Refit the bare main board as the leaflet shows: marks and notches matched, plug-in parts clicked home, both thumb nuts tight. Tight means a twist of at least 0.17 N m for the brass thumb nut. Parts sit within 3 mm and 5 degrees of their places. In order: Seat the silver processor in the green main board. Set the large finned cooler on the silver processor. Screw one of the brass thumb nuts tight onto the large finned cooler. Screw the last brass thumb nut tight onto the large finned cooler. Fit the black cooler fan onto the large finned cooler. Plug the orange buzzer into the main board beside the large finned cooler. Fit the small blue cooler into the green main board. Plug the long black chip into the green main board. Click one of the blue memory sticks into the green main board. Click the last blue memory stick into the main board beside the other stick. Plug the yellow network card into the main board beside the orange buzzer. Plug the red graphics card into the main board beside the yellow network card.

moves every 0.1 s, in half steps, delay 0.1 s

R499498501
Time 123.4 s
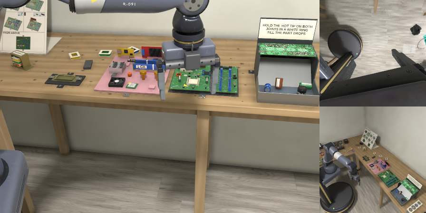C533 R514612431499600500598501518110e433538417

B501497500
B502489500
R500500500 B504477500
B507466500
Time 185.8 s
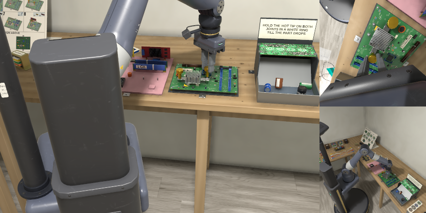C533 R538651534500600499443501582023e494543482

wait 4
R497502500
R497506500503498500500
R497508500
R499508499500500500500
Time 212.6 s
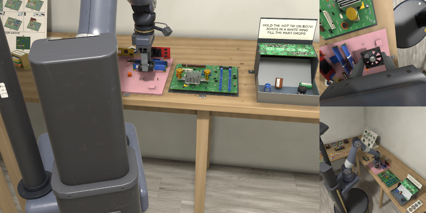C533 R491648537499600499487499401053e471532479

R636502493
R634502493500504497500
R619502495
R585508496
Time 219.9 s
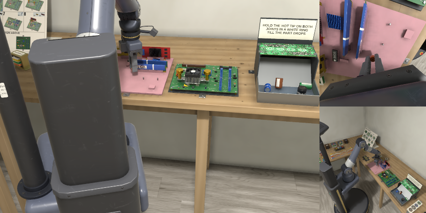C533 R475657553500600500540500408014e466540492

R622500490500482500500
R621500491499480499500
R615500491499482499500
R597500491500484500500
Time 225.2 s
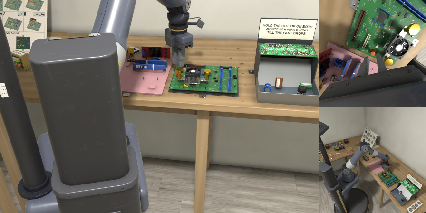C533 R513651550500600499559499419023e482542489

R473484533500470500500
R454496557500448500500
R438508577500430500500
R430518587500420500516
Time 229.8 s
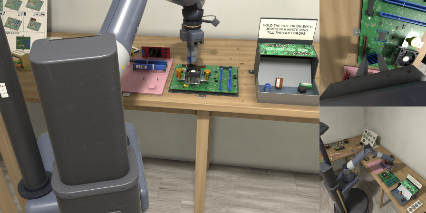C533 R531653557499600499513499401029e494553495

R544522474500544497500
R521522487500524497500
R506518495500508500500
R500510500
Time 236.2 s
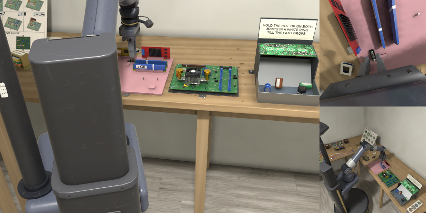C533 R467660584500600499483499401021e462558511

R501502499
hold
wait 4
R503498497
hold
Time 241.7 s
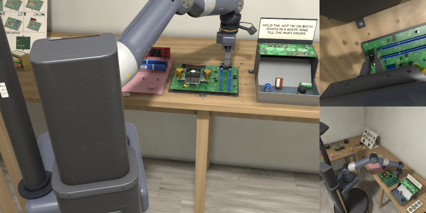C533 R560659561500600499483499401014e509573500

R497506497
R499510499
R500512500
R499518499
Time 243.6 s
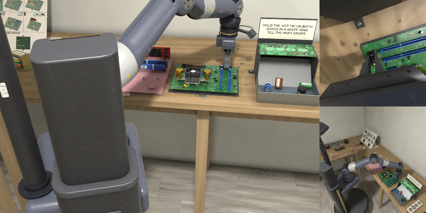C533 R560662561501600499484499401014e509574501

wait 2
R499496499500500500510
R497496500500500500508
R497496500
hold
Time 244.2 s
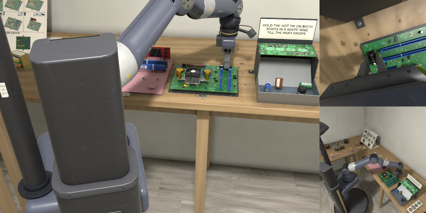C533 R560662561501600499484499401022e509574501

R499494499
R497484497
R490474498501500501500
R474468501
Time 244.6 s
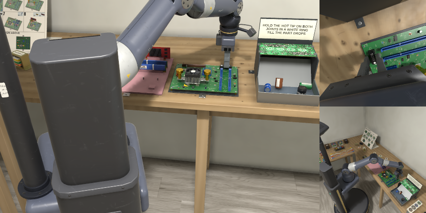C533 R560660561500600499484499401022e508572500

R449470506
R415482510
R387492512500502500493
R377498513
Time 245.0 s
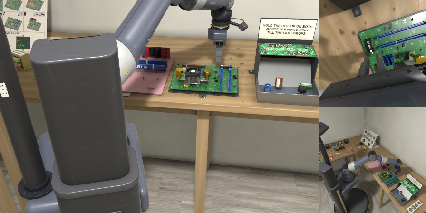C533 R546655563500600500483500401022e499562500

R373498514
R373498514
R372498513
R373498514
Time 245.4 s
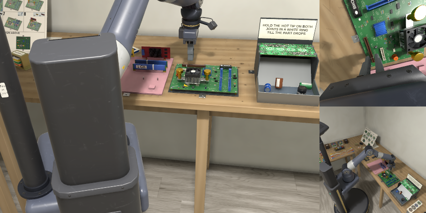C533 R518655567500600500483500401015e485553501

R376498515
R382498512
R399498510
R436500506
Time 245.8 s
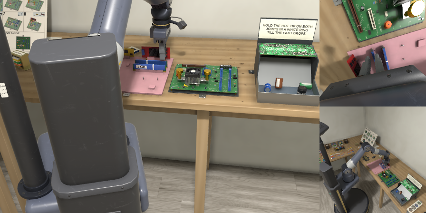C533 R492655570501600500483500401015e473549502

R469500504
R490498501
hold
hold
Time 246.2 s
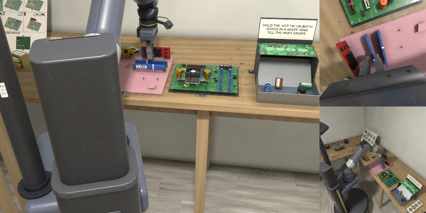C533 R486655571500600500483500401015e471549502

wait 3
R501500499
hold
hold
R501508499500498500500
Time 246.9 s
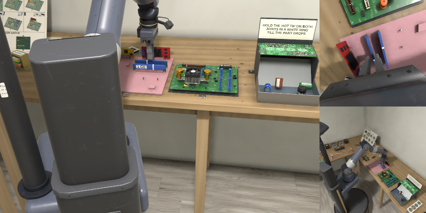C533 R486655571500600500483500401015e471549502

R501520499500496500500
R500526497
R500526497
R499518499500500500500
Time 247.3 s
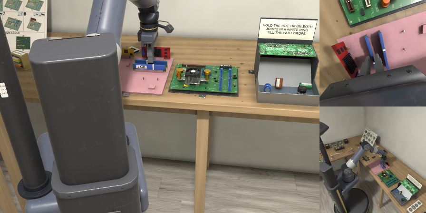C533 R486660570500600500485500401015e471552504

R499510499
hold
R501500499
R501498499500500500485
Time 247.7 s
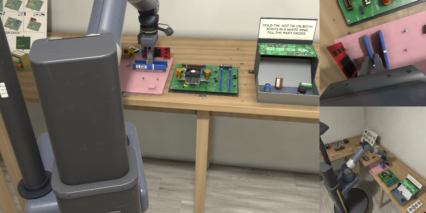C533 R486662570500600499485499401015e471552505

hold
hold
hold
hold
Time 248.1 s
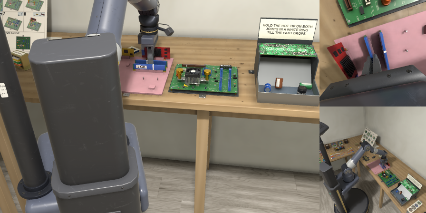C533 R486662570500600499484499401005e472552505

hold
R499488499
R501472499
R510444493500506500500
R526424487500516500500
R558432472500536500500
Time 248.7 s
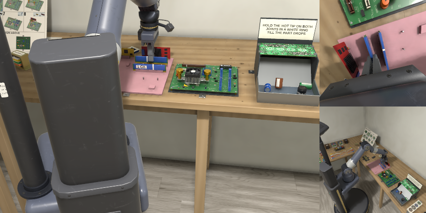C533 R488653570500600499481499402005e472548500

R590454457500554500500
R611476446500566500500
R616492444500572500500
R616498444499572499500
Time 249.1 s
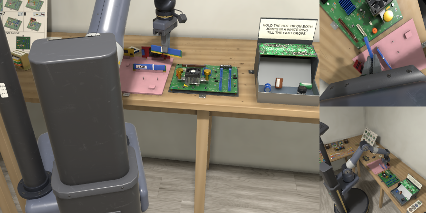C533 R508645561500600499442499418005e481544493

R616498444499572499500
R616500444500572500500
R616500444500572500500
R618504443499574499500
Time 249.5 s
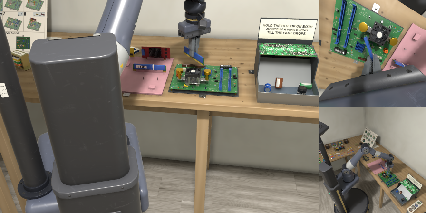C533 R533645549499600499408499461005e493546488

R615512445500572497500
R594530456500558497500
R571546466499544499500
R539544481499526499500
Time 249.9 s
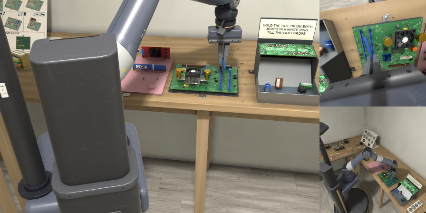C533 R556650538499600499400499509005e505553485

R515528492501510499500
R501510499
R499502499500500500500
hold
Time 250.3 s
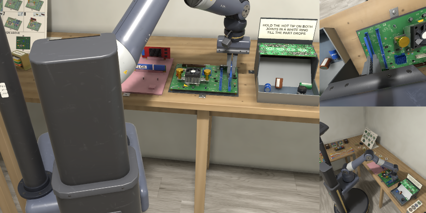C533 R560655536500600499401500517005e507554486

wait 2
R497498500
R496498498
R496498498
hold
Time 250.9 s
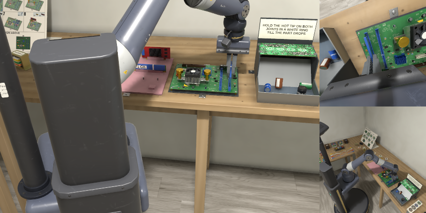C533 R559655536500600499401500517005e507554486

hold
R499502499
R499506499
R499510499
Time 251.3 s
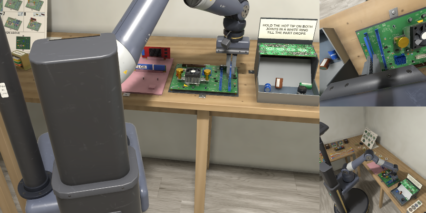C533 R559656536500600499401500517005e507555486

R500512500
R500514500
R499514499
R499518499
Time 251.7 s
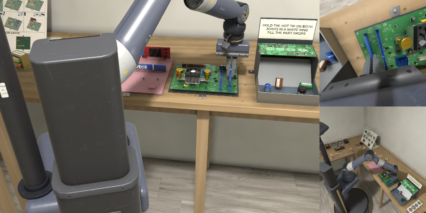C533 R559659536500600499401500517005e508556487

R499520499
R499526499
R499536499
R499538499
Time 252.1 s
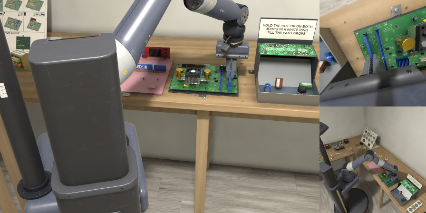C533 R559660536500600500401500517005e508557487

R497534500
R497524500
R497512500
R499502499
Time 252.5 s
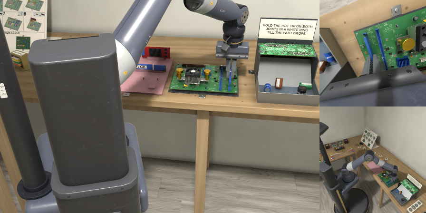C533 R559660536500600499401500517005e508556487

R499494499
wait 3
R499498499
hold
hold
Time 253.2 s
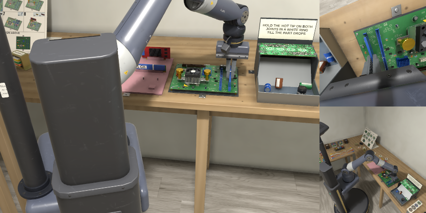C533 R559660536500600499401500517005e508556487

hold
R499498499500500500510
R499496499500500500509
R499494499
hold
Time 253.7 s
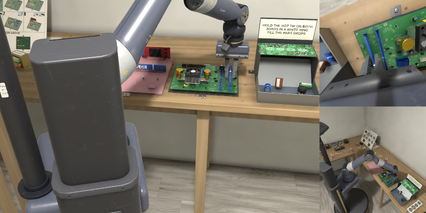C533 R559659536500600499401500517014e508556487

R497496500
R497488500
R497472500500498500500
R491452502500494500500
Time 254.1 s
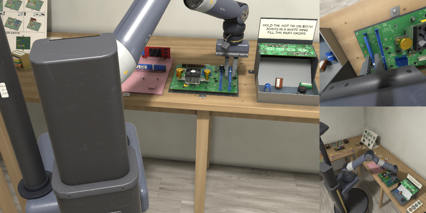C533 R559656537500600499401500516014e507555486

R473450508500484500500
R441466518500466500500
R412484528500448500500
R393494534500438500500
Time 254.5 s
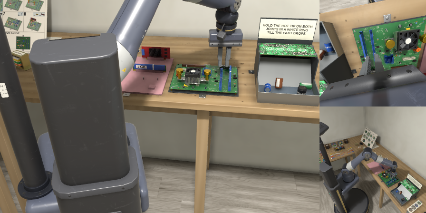C533 R548649540500600499400500492014e499548486

R386498538500432500500
R383498538500430500500
R386498538500432500500
R386498538499432501500
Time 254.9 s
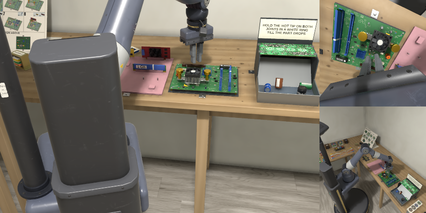C533 R523649549501600499417500444014e486543488

R385500536500432503500
R383502538501430501500
R388508536500432500500
R396520534500438500500
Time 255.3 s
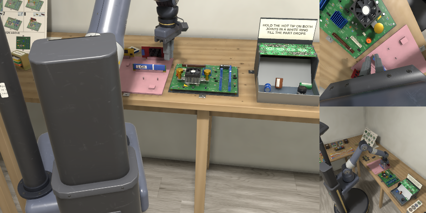C533 R498649557501600499457500410014e475542492

R412528528500448503500
R447524516500468503500
R473514508501484501500
R491506502
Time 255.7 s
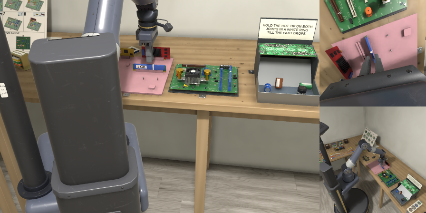C533 R485654562500600499483499402014e470544497

hold
R501500499500500500500
hold
R500502497
R500512497
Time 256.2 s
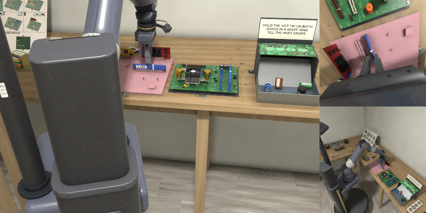C533 R485655562500600499483499401014e470544497

R500522497
R501528499
R500524500
R500516500
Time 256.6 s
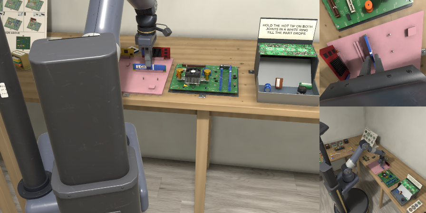C533 R485660562500600499483499401014e470547499

R500506500
hold
hold
R500498497500500500486
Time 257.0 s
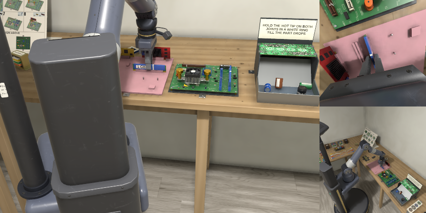C533 R485662562500600499483499401014e471547500

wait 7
R501500499
hold
hold
R500488497
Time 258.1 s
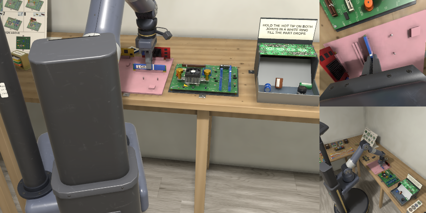C533 R485661562500600499483499401005e471547500

R501474499500498500500
R509446495500492500500
R525428489500484500500
R558432478500462500500
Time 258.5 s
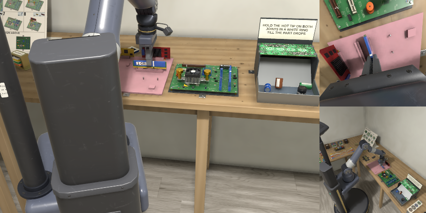C533 R486653561500600499488499401005e471543495

R590450468500442500500
R608474459500428500500
R619490455500420500500
R621498456500418500500
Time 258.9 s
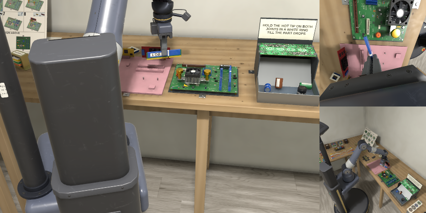C533 R506645554500600500532500405005e480540488

R621500456499418499500
R619500455499418499500
R619500455500418500500
R611506459501424499500
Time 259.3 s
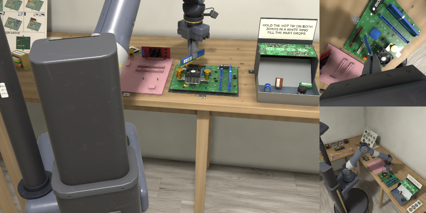C533 R532645545499600499581500441005e492544485

R600514464500432497500
R568532474499452499500
R535546485500472500500
R512540495
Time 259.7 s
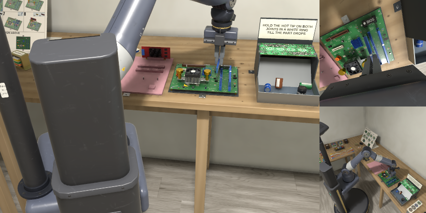C533 R551650538499600499598501480005e502550485

R501524499
R499512499
hold
hold
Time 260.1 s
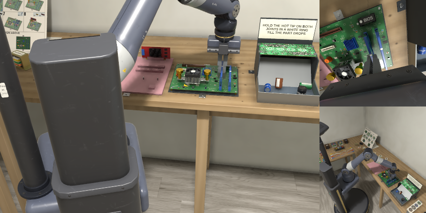C533 R552655538499600499599500483005e503551486

hold
hold
hold
R497498500
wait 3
R497502500
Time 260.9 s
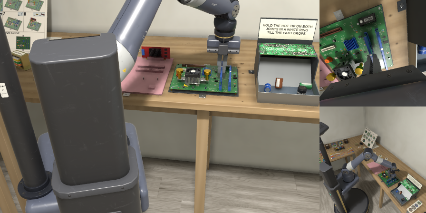C533 R551655538499600499599500483005e503551486

R497506500
R500510500
R500512500
R499514499
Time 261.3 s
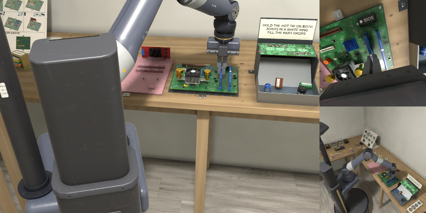C533 R552657538499600499599500483005e503552487

R499516499
R499520499
R499520499
R499528499
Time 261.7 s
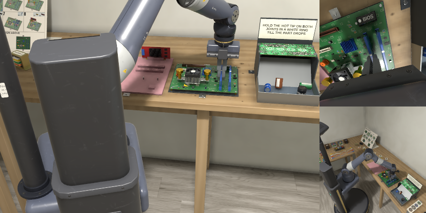C533 R551659538500600500599500483005e504553487

R499536499
R499536499
R499534499
R499524499
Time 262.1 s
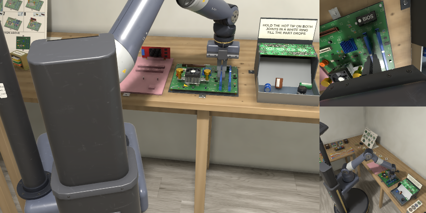C533 R551660538500600500599500483005e504553488

R497512500
R499502499
R499496499
R499494499500500500500
